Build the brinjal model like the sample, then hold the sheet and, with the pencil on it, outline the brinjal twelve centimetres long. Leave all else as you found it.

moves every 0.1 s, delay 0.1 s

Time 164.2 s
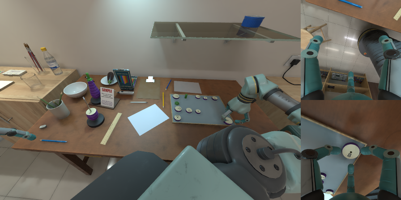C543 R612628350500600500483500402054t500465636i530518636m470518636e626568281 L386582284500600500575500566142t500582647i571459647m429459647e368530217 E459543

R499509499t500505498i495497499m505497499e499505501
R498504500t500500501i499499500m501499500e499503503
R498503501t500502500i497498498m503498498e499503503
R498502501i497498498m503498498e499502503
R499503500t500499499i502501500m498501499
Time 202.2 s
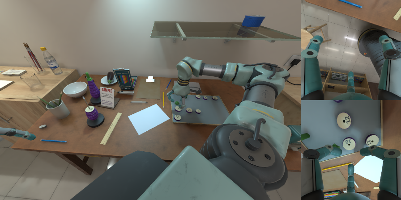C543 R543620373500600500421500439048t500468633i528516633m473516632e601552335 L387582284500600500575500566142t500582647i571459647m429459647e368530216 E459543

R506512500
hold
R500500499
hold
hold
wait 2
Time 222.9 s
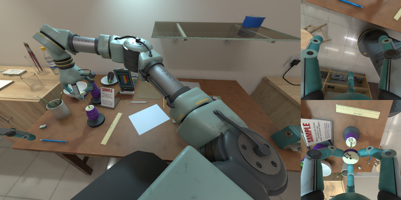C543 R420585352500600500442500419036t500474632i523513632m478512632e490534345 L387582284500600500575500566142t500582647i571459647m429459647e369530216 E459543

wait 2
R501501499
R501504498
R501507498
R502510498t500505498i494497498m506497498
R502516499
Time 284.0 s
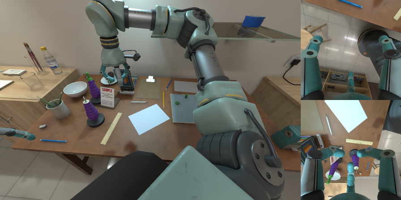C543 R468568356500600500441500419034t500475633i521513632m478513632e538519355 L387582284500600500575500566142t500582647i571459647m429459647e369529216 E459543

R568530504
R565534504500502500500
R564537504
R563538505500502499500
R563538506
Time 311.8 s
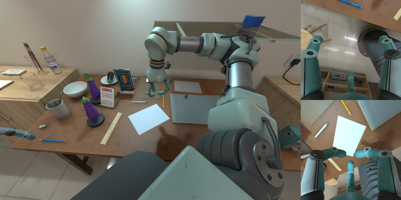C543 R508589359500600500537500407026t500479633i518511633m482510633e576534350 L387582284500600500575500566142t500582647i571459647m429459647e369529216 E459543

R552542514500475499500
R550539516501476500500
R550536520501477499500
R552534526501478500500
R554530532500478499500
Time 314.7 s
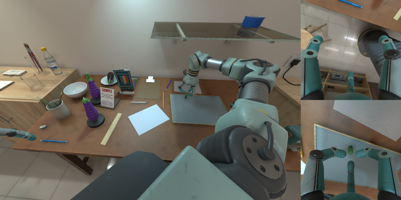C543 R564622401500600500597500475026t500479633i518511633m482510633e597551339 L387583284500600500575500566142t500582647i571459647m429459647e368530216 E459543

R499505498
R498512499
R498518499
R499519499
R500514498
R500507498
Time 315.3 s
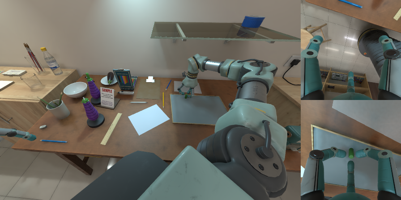C543 R563627401500600500597500475026t500479633i518511633m482510633e596552340 L387583284500600500575500566142t500582647i571459647m429459647e368530216 E459543

hold
Rt500505500i496498500m504498500
Rt500506500m505497500
Ri495497500
Rt500504500i495497500m505497500
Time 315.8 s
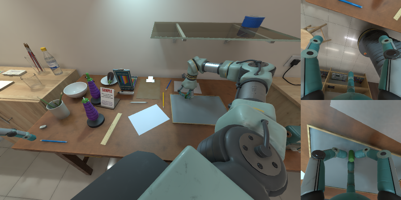C543 R563629400500600500597500475020t500483633i516509633m485509633e595552340 L387583284500600500575500566142t500582647i571459647m429459647e368530216 E459543

Rt500504500i495497500m505497500
Rt500504500i495497500m505497500
Rt500500499i498499498m502499498
Rt500502498i495497496m504498496
Rt500504496i493496494m507496494
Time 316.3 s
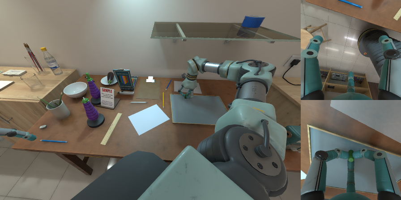C543 R563629401500600500597500475011t500486633i512507634m489507634e595552340 L387583284500600500575500566142t500582647i571459647m429459647e368530216 E459543

hold
hold
hold
R500492499
R500486499
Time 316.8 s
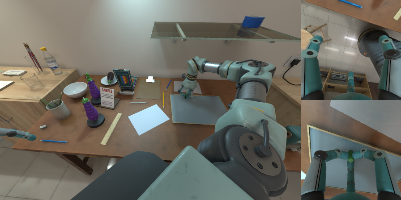C543 R563629400500600500597500475010t500487632i512506632m489506632e595552340 L387583284500600500575500566142t500582647i571459647m429459647e368530216 E459543

R498475497
R494469493500499500500
R485471483500492500500
R475479473500485500500
R465487464500479500500
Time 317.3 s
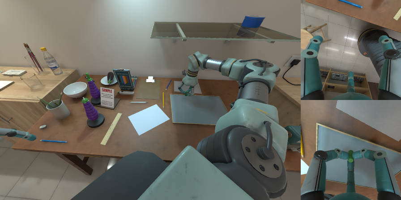C543 R562621399500600500597500476010t500487632i512506632m489506632e597551338 L387583284500600500575500566142t500582647i571459647m429459647e368530216 E459543

R459491459500476500500
R456492456500475500500
R454492456500474500500
R450491456500475501500
R447489458499475501500
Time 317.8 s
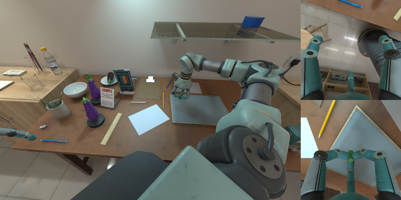C543 R547617384500600501600499507010t500487632i512506632m489506632e599551337 L387583284500600500575500566142t500582647i571459647m429459647e368530216 E459543

R448487464499477500500e477488518
R450484471499478500500e471484521
R449480477500478500500
R446477480500477500500
R441473480500476500500
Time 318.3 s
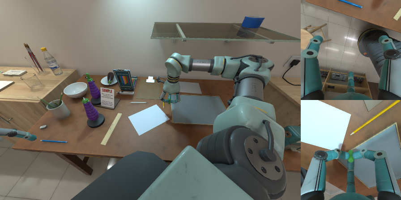C543 R526613371500600500592500538010t500487632i512506632m489506632e591547343 L387583284500600500575500566142t500582647i571459647m429459647e368530216 E459543

R436471480500476500500
R434469480500475500500
R433469480500475501500
R432469480499475501500
R432469480499475501500
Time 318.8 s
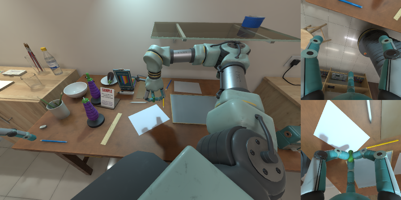C543 R502602364501600500575499566010t500487632i511506632m489506632e571538353 L387583284500600500575500566142t500582647i571459647m429459647e369530216 E459543

R432469480500475500500
R433469480500475500500
R433469480500475500500
R433469480500475500500
R435469481500475501500
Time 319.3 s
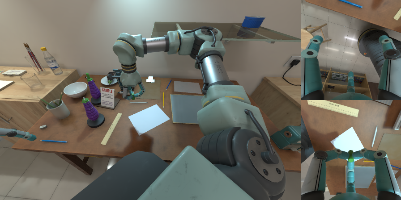C543 R476591357500600500548500587010t500487632i511506632m489506632e546529357 L387583284500600500575500566142t500582647i571459647m429459647e369530216 E459543

R437471482500476501500
R444474485500478501500
R449477488500481500500i492497495m506496495
R447477492500483500500
R441475496500485500500
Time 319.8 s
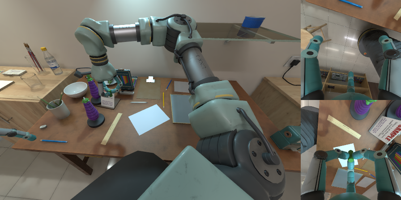C543 R452580351500600500519500598010t500487632i511506632m489506632e522520354 L387583284500600500575500566142t500582647i571459647m429459647e369530216 E459543

R434478500501484501500
R432484502501483501500
R441498503501484501500
R455510503500487501500
R474520502
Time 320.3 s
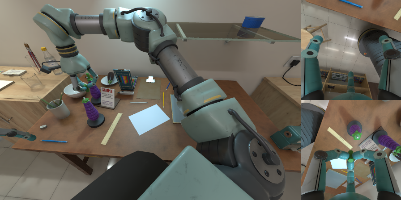C543 R427573351500600500496500600010t500487632i511506632m489506632e497517344 L387583284500600500575500566142t500582647i571459647m429459647e369530216 E459543

R488523502
R496518501
hold
hold
hold
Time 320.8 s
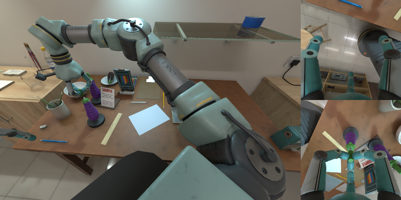C543 R420581352500600499490501599010t500487632i511506632m489506632e490522341 L387583284500600500575500566142t500582647i571459647m429459647e369530216 E459543

hold
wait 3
R504500500
hold
hold
hold
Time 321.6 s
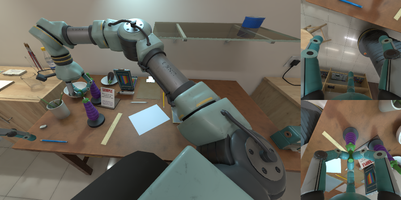C543 R420581352500600500490500599010t500487632i511506632m489506632e491522342 L387583284500600500575500566142t500582647i571459647m429459647e369530216 E459543

R502499500
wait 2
R502500500
R502502500
R502504500
R502505499
R502505499
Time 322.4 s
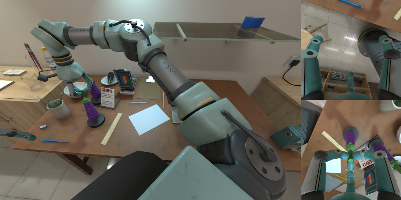C543 R420582352500600500490500599010t500487632i511506632m489506632e491523342 L387583284500600500575500566142t500582647i571459647m429459647e369530216 E459543

R502505499
R501505499t500503498i493496495m507497496
R501505499
R501505499
R502505499
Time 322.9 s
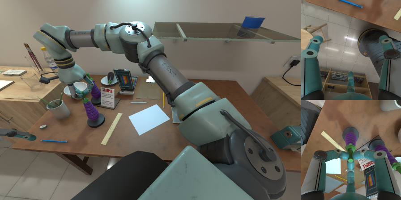C543 R420585352500600499490500599010t500486632i511506632m489506632e491524343 L387583284500600500575500566142t500582647i571459647m429459647e369530216 E459543

R502505500
hold
R502499499
hold
hold
R502499500
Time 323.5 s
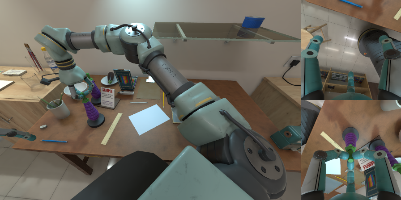C543 R420586352500600500490500599010t500486631i511506632m489506632e491525343 L387583284500600500575500566142t500582647i571459647m429459647e369530216 E459543

hold
hold
R502499500500515500500
R502499500500532500500
R502499500500551500500
R502499500501563500500
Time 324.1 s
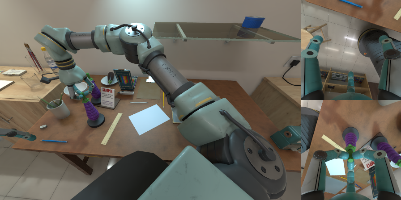C543 R420586352500600500508500600010t500486631i511505632m489506632e491525343 L387583284500600500575500566142t500582647i571459647m429459647e369530216 E459543

R502499500500570500500
R502499500500573500500
R501499500500574501500
R501499500500574500500
R501499500500574500500
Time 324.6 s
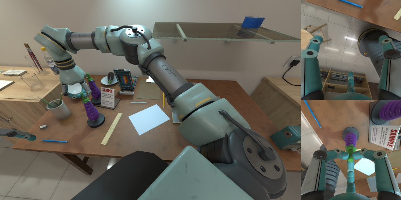C543 R420586352500600500585500552010t500486631i511505632m489506632e491526344 L387583284500600500575500566142t500582647i571459647m429459647e369530216 E459543

R501499500500575500500
R501499500500575500500
R502499500501575501500
R502499500501574501500m506496496e497510502
R502499500501574501500
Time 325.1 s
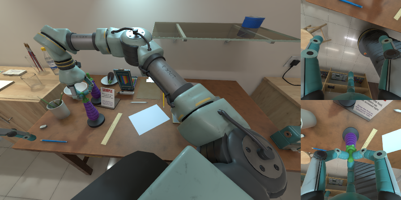C543 R420586352500600500590500456010t500486631i511505632m489506632e491528344 L387583284500600500575500566142t500582647i571459647m429459647e369530216 E459543

R502499500500574500500
R502499501500575501500
R502499501499575500500
R502499501500575501500
R502499501500575500500
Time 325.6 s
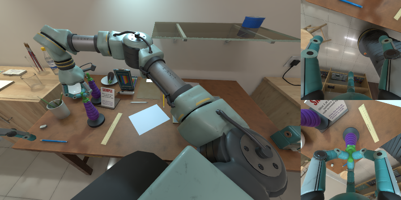C543 R420586352500600500511500401010t500486631i511506632m489506632e491531345 L387583284500600500575500566142t500582647i571459647m429459647e369530216 E459543

R502499500500574500500
R502499500500574500500
R502499500500574501500
R502499501500575501500e496513501
R502499500500574501500
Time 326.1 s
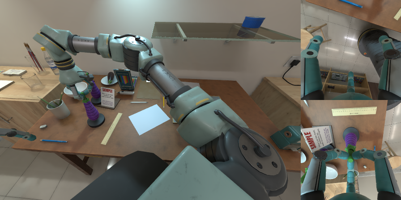C543 R420586352500600500422500437010t500486631i511506632m489506632e490533345 L387583284500600500575500566142t500582647i571459647m429459647e369530216 E459543

R503499500500568501500
R503499500500559500500t500503499i494498496m504496497
R503498500500540500500t500501500i498499499m502499499
Rt500499500i501500500m499500500
R502499500t500498500i502501500m498501500
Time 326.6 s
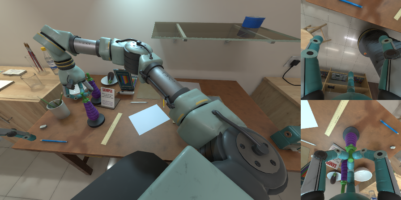C543 R420586352500600500401500513011t500486632i512506632m489507632e490537346 L387583284500600500575500566142t500582647i571459647m429459647e369530216 E459543

Rt500496500i502501500m497501500
Rt500497500
Rt500499500
hold
R501499499500498500500i500500499
R502498499500485500500
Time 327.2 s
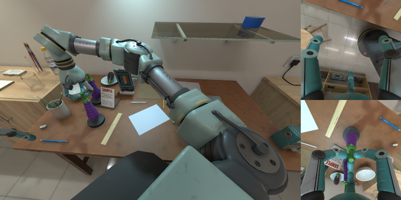C543 R420586352500600500401500516017t500483632i515507633m486508632e490537346 L387583284500600500575500566142t500582647i571459647m429459647e369530216 E459543

R502498499500468500500
R502498499500450500500
R502499500500437500500i501501501m499501500
R501499500500430500500
R501499500500427500500m499501500
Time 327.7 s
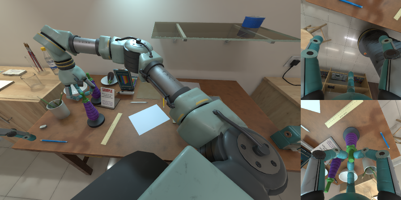C543 R420586352500600500407500464018t500483632i515508632m486508632e490535346 L387583284500600500575500566142t500582647i571459647m429459647e369530216 E459543

R501499499500426500500t500499500i500501500
R502498499500426500500t500499501
R502498499500426500500
R502498499500425500500
R502499500500425500500
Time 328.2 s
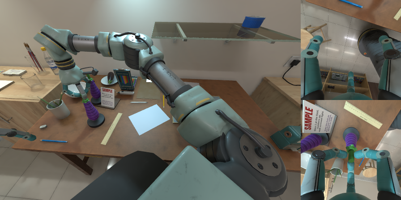C543 R420586352500600500479500402019t500482633i515509632m485509633e491532345 L387583284500600500575500566142t500582647i571459647m429459647e369530216 E459543

R501499500500425500500e496498497
R501499500500426500500
R501499499500426500500
R502499499500426500500
R502499499501425500500
